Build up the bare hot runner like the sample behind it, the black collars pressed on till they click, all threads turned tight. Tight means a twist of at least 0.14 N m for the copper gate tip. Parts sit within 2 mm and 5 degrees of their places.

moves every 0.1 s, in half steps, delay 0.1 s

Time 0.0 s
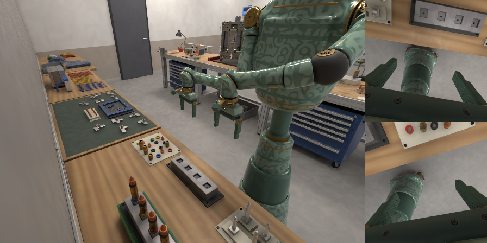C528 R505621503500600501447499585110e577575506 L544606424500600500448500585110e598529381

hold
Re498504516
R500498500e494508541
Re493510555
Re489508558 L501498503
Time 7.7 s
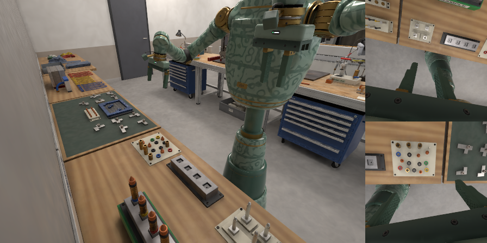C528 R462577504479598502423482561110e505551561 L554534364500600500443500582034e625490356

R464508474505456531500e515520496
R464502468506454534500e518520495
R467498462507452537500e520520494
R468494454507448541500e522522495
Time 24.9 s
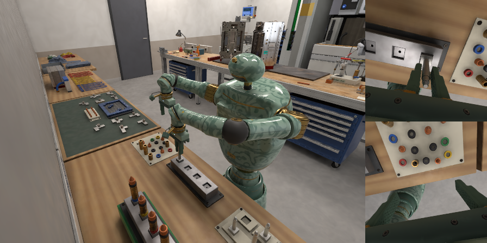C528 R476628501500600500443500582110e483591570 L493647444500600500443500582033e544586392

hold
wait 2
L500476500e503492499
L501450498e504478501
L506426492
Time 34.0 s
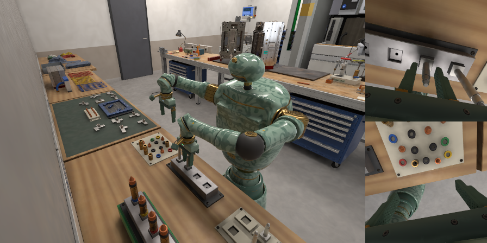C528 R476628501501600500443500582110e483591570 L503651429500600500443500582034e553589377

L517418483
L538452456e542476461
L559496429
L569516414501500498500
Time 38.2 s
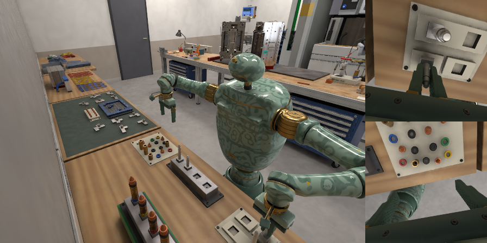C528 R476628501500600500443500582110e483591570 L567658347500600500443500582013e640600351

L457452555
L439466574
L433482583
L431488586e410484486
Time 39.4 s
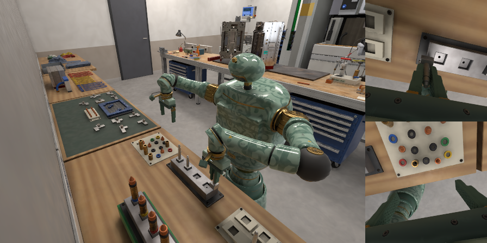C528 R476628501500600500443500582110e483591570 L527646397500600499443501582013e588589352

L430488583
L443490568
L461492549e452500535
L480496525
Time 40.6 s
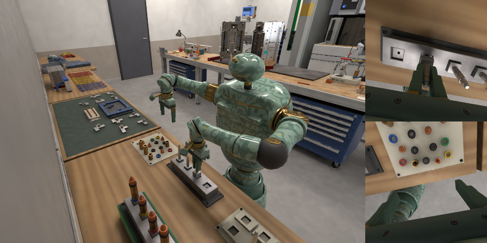C528 R476628501501600500443500582110e483591571 L512649415500600500443500582013e565589364

L502518501
L502514501
L502506501500500500521
hold
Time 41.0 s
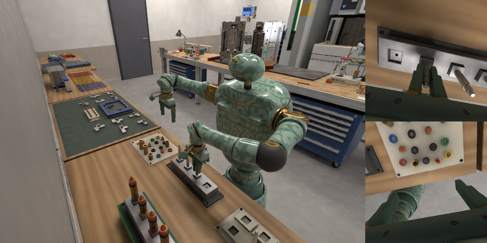C528 R476628501501600500443500582110e483591571 L512653415500600500443500582013e565591364

L502500501
hold
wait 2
L502478501
L501452498
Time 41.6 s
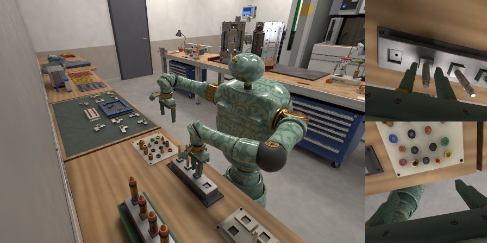C528 R476628501500600500443500582110e483591571 L512653415500600500443500582034e565592364

L503426495
L509416487
L525448457
L542490422e566510454
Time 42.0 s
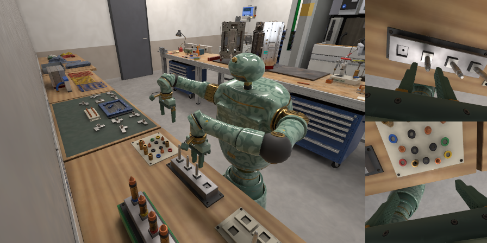C528 R476628501501600500443500582110e483591571 L513639413500600500443500582034e567582364

L551510406501500498500
L552508404
L552502407
L552502407
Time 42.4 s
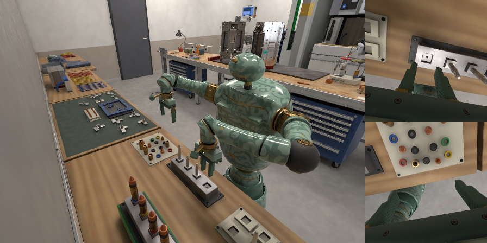C528 R476628501501600500443500582110e483591571 L523638395500600500443500582034e583585354

L552502404500500500500
L550502403
L551500406
L549502408
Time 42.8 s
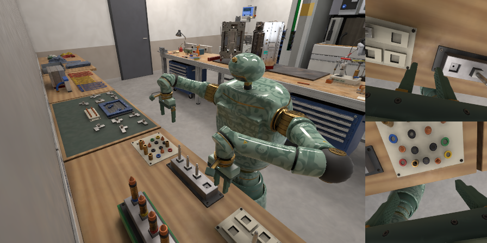C528 R476628501501600500443500582110e483591571 L533639374499600501443499582034e602588348

L551502406
L551502406
L551500406
L548500409
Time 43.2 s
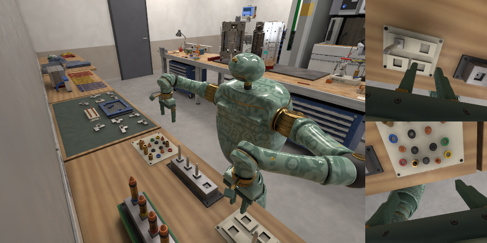C528 R476628501501600500443500582110e483591571 L544639354500600500443500582034e616591347

L539500427
L528500449
L514500473
hold
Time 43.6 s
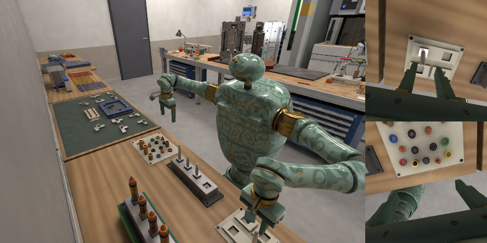C528 R476628501500600500443500582110e483591571 L552639337500600500443500582034e624593347

hold
hold
L501512503
L502530504
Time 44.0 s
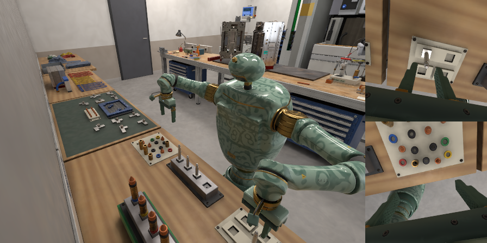C528 R476628501500600500443500582110e483591571 L553640336500600500443500582034e624593347

L502546504
L501554503
L502550501
L502538501
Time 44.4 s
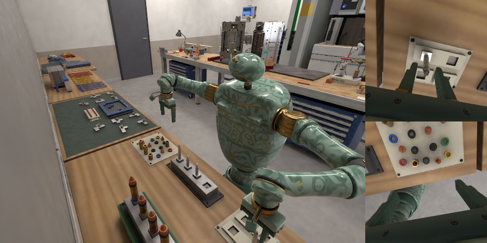C528 R476628501500600500443500582110e483591571 L553649337501600500443500582034e625597347

L502522501
L500510500
hold
hold
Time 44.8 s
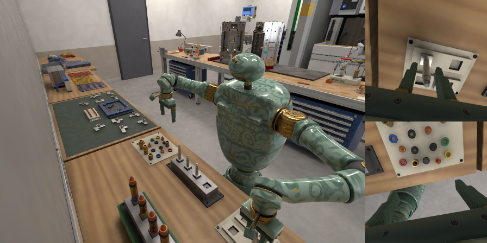C528 R476628501500600500443500582110e483591571 L553654337500600500443500582034e625599347

L502498501500500500466
hold
hold
hold
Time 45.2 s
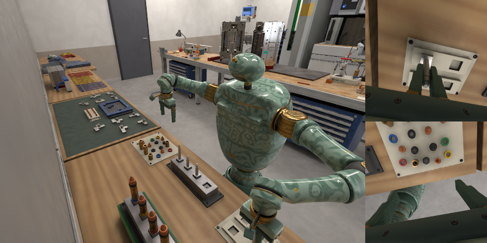C528 R476628501500600500443500582110e483591571 L553655337500600500443500582013e625599347

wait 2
L500482500
L498464506
L486454531
L472452558
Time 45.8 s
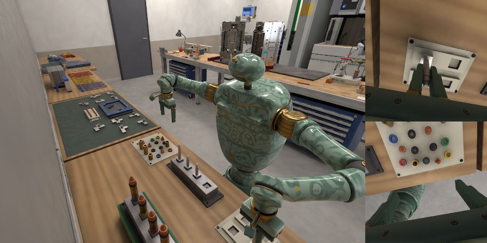C528 R476628501500600500443500582110e483591570 L553651337500600500443500582013e625598347

L460464579
L457478590
L456486596
L454484595
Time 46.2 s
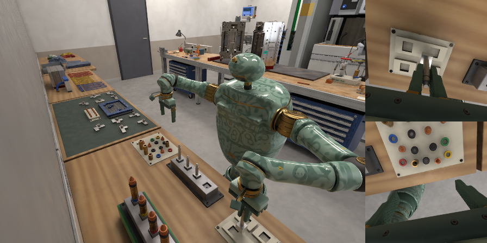C528 R476628501500600500443500582110e483591570 L545644353500600499443501582013e618594347

L455486593
L455486593
L454486595
L454484595
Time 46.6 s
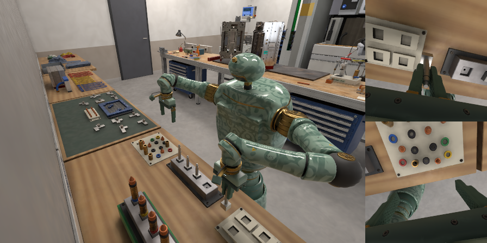C528 R476628501500600500443500582110e483591570 L535641373500600500443500582013e603590348

L455486593
L457486590
L464488573
L475490551
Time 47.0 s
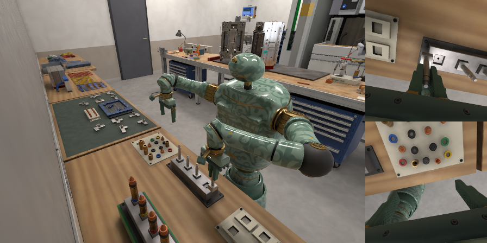C528 R476628501500600500443500582110e483591570 L526639393500600500443500582013e586585353

L487494525
hold
L502498501
hold
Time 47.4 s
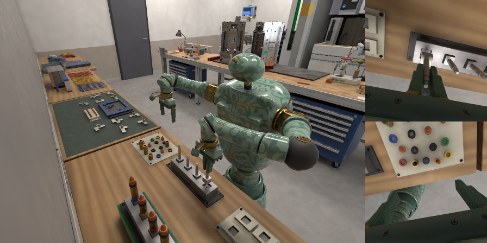C528 R476628501500600500443500582110e483591570 L522638400500600500443500582013e580583356

L502500501
L503512499e499514497
L501524498e498524496
L501526498
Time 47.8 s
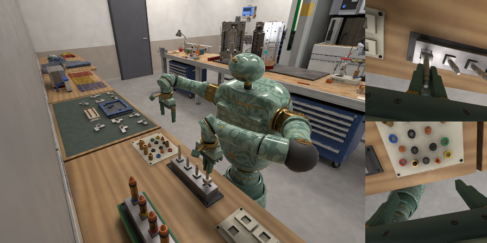C528 R476628501501600500443500582110e483591571 L523640400500600500443500582013e580584356

L502524501
L502520501
L503518499
L502514501
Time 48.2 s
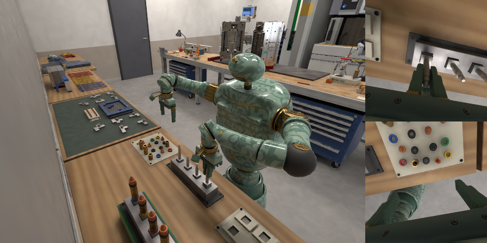C528 R476628501500600500443500582110e483591571 L523645400500600500443500582013e580588355

L502506501500500500521
hold
hold
hold
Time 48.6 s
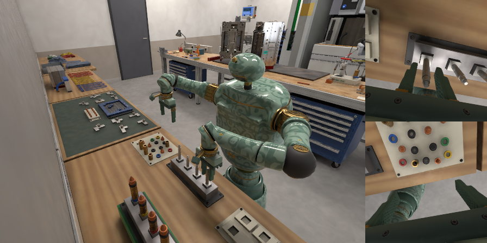C528 R476628501500600500443500582110e483591571 L523647400500600500443500582034e580589355

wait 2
R491508503499506502460 L500476500
R478520504499514502460 L501450498500500500506
R463532508500524500460 L506424495
R453542511500530500465 L517414483
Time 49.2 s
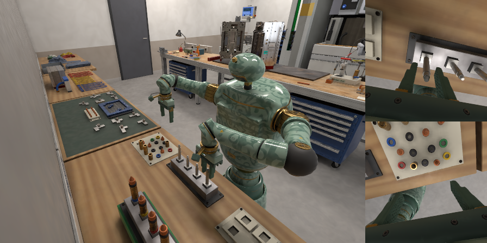C528 R474630502500600500447500585077e483592571 L523642400500600500443500582040e580586355

R449548511499534502500 L538432456
R446548511499534502500 L561460430
R445548508499534502500 L571478418e595510468
R447548510499534502500 L574484415
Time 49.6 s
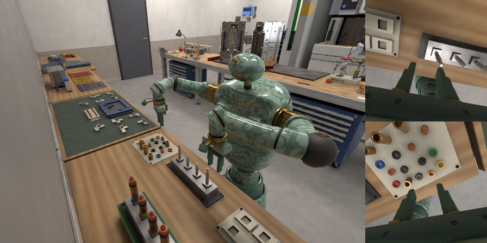C528 R461642504500600500472500596042e484596572 L532627389499600500443500582040e598579351

R449550511499534502500 L571486415
R454554510499532502500 L571484415
R463566508500524500500 L573486416
R472574505500516500500 L570488420
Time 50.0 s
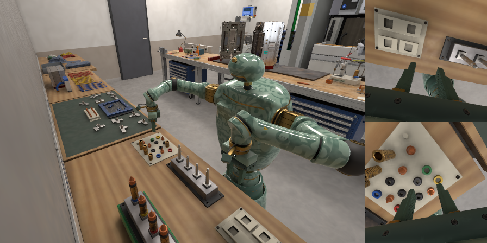C528 R452652506500600500493500600042e483599571 L545624372499600500443500582040e613582348

R483566503501508503500 L557490432
R493548500 L540492452
R497526501499500502500 L523496474
L508498491500500500500
